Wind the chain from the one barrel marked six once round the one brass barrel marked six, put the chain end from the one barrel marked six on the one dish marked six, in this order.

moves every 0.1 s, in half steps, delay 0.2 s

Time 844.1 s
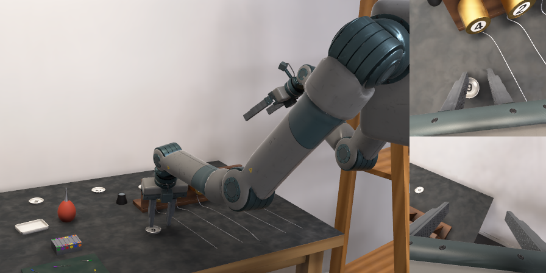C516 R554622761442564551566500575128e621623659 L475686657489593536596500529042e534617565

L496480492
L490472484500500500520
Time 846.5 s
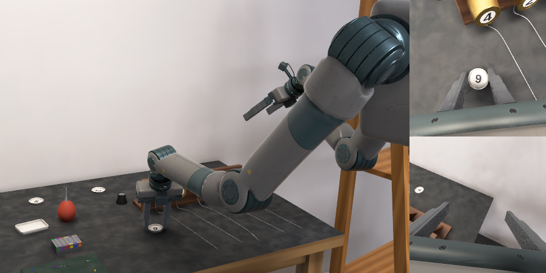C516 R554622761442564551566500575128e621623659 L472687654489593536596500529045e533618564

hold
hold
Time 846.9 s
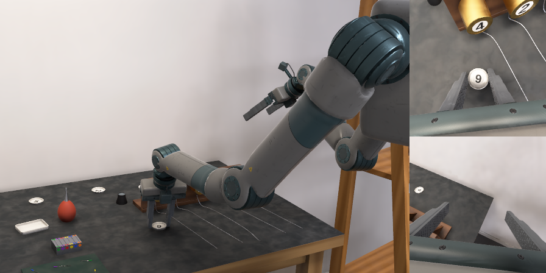C516 R554622761442564550566500575128e621623659 L474687658489593536596500529045e534617567

hold
L500498498500500500511
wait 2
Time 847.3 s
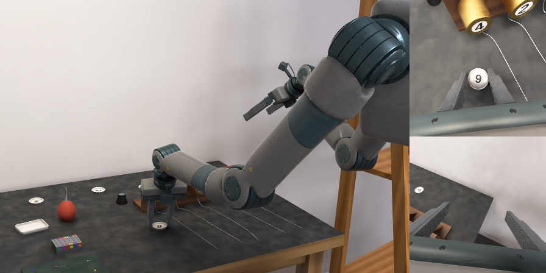C516 R554622761442564550566500575128e621623659 L474687658489593536596500529045e534617567

hold
hold
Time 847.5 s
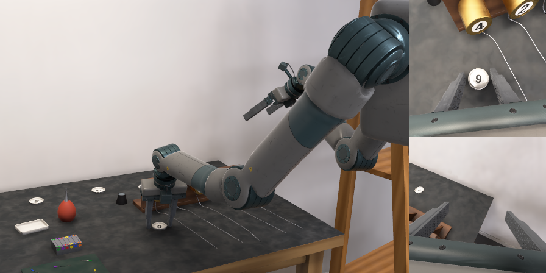C516 R554622761442564550566500575128e621623659 L474687658489593536596500529056e534617567

hold
L504482494
L508462488
L518432482e524516492
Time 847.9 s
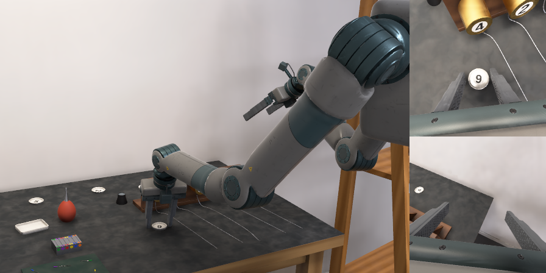C516 R554622761442564550566500575128e621623659 L474687658489593536596500529056e534617567

L534414476e550522503
L566420471500502500500e572532499
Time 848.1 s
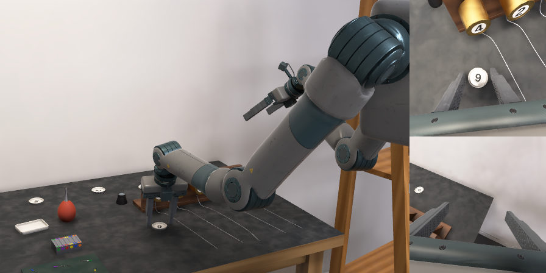C516 R554622761442564550566500575128e621623659 L475683657489593536596500529056e535617566

L598442469498506500492e580538487
L622470470498510500500e582540475
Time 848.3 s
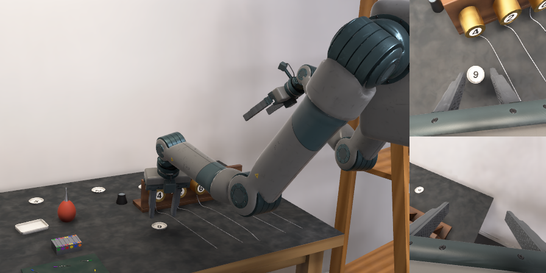C516 R554622761442564550566500575128e621623659 L478675655489593536596500529056e538620565

L634488474498512498493e582538471
L638500476498514498500e584534469
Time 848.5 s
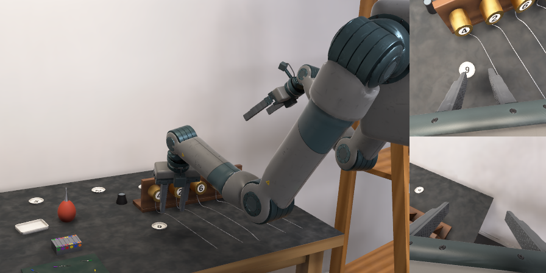C516 R554622761442564550566500575128e621623659 L487671653490593536596500527048e546623564

L640504478498514498494e578532467
L640504478496514498500e569528461
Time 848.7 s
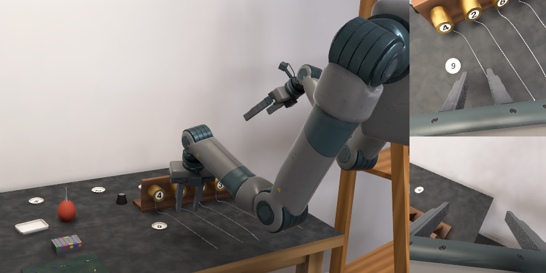C516 R554622761442564550566500575128e621623659 L499670651491593536597500523041e553627561

L640504478496514498494e567524461
L638504476498514498500e565520459
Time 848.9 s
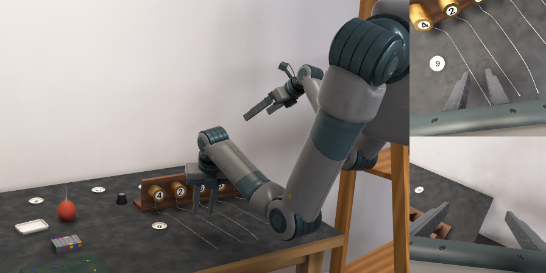C516 R554622761442564550566500575128e621623659 L511671649493593536598500519035e561630558

L638506476498514498500e561518457
L632514478498514500500e559514459
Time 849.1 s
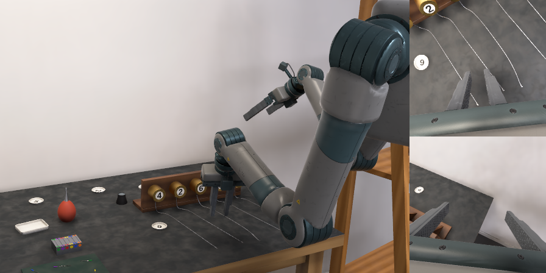C516 R554622761442564550566500575128e621623659 L523671647494593535599500515029e567632554

L620528480498512498500e556512463
L590546483498508498500e548508469
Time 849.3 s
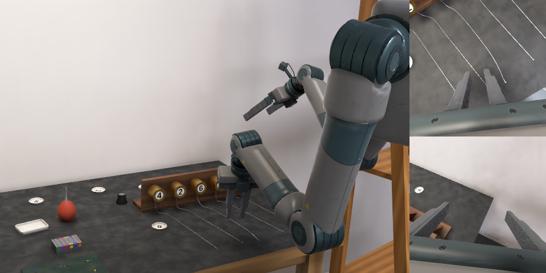C516 R554622761442564550566500575128e621623659 L535672645496594535599500511029e573634550

L556556489e532506474
L528552494e516504482
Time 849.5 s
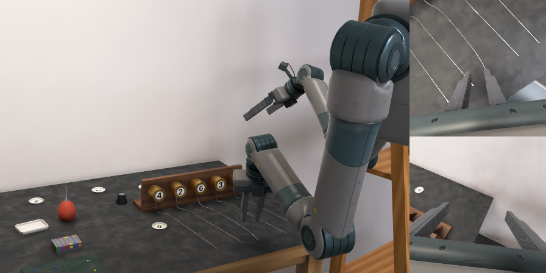C516 R554622761442564550566500575128e621623659 L545674644497594534600500508029e578635547

L510540496
L502522498
